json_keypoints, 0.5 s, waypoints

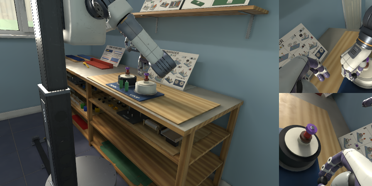R 450 -16 932, 0 0 -100, 60 80 0, 11, tips 15 34 124, 23 60 125, 6 60 125, -10 42 56, -22 42 51. L 461 110 1082, -19 -26 -95, -78 62 -2, 45, tips 15 -17 124, 23 -77 126, 7 -77 125, -10 -40 66, -21 -39 59. Base. Camera -333 -915 1208, 62 71 -33, 77 -64 5
{"right": {"points": [449.4, -15.7, 1051.9, 440.5, -28.1, 931.9, 459.0, -3.2, 932.0], "thumb": [14.8, 33.7, 124.0], "index": [23.4, 59.7, 125.1], "middle": [5.9, 59.8, 125.3], "ring": [-9.7, 42.0, 56.4], "little": [-21.9, 41.6, 51.5]}, "left": {"points": [483.1, 141.2, 1195.7, 435.2, 129.9, 1081.5, 486.1, 89.2, 1082.8], "thumb": [14.9, -16.8, 124.1], "index": [23.4, -76.7, 125.5], "middle": [6.7, -77.2, 125.2], "ring": [-9.8, -40.2, 65.8], "little": [-21.1, -38.5, 59.2]}, "base": [0.0, 0.0, 0.000]}

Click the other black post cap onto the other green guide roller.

{"right": {"points": [336.3, -24.9, 1055.6, 330.4, -33.2, 935.6, 340.5, -16.0, 935.6], "thumb": [15.5, 46.5, 120.0], "index": [22.2, 53.1, 123.1], "middle": [6.3, 52.9, 122.2], "ring": [-9.8, 41.8, 56.4], "little": [-21.2, 40.8, 52.2]}, "left": {"points": [482.7, 141.0, 1195.7, 434.8, 130.0, 1081.4, 485.9, 89.1, 1082.7], "thumb": [15.5, -16.4, 124.0], "index": [23.3, -76.8, 125.3], "middle": [6.7, -77.3, 125.1], "ring": [-9.9, -40.3, 65.7], "little": [-20.9, -38.7, 58.8]}, "base": [-0.1, -0.1, 0.000]}
